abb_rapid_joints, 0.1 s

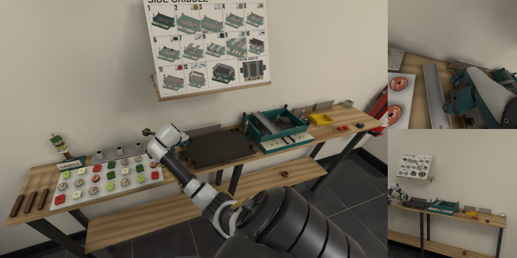R joints 17 18 91 -14 -89 57, 483 -432 51, 0 0 -100, 48 -88 0, 57, tips 15 12 125, 23 84 126, 6 83 125, -10 40 66, -21 39 59. Torso joints 391. Base. Head -48 40. Camera 55 -68 663, 50 -57 -65, -75 -67 1
MoveAbsJ [17.5,18.4,91.3,-13.5,-88.7,57.0], vmax, fine, tool0;
g_MoveTo 57.2;
Set_thumb [15.1,11.6,124.5];
Set_index [23.4,84.4,125.7];
Set_middle [6.2,83.2,125.4];
Set_ring [-10.3,40.2,65.8];
Set_little [-21.5,39.2,59.3];
Set_torso [391.2];
Set_base [0.0,0.0,0.0];
Set_head [-48.2,39.9];

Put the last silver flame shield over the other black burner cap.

MoveAbsJ [21.9,15.1,85.7,-19.8,-92.3,64.3], vmax, fine, tool0;
g_MoveTo 58.2;
Set_thumb [15.1,9.6,124.5];
Set_index [23.4,84.4,124.7];
Set_middle [6.2,84.2,125.4];
Set_ring [-9.3,40.2,65.8];
Set_little [-20.6,39.2,59.7];
Set_base [0.0,-0.1,0.0];
